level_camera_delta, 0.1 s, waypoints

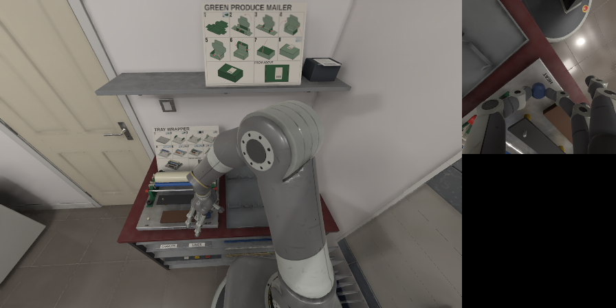R -116 736 343, -2 100 -3, -62 -3 -79, 23, tips 0 -25 175, 30 97 176, 0 21 177, -30 97 176. Base. Camera 816, 0 69 72, 100 0 0

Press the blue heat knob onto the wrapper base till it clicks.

R499504500500501501486t500522491i500500500m500466484r500500500 B500500500
